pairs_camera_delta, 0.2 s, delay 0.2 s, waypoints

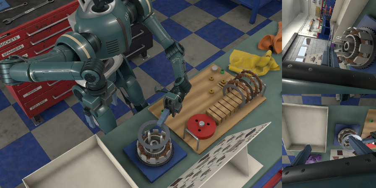R -132 67 1086, 6 66 75, 59 -63 51, 110. L 79 117 1251, -49 75 -44, 12 57 82, 1. Base. Camera 2032, -6 -66 -74

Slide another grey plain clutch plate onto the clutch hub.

R: position x=+0 y=+0 z=+0 | L: position x=+0 y=+4 z=+5 rotation rx=+0.1 ry=+0.6 rz=-0.4 grip=-1 | base forward=+0 left=+0 turn_left=+0.0
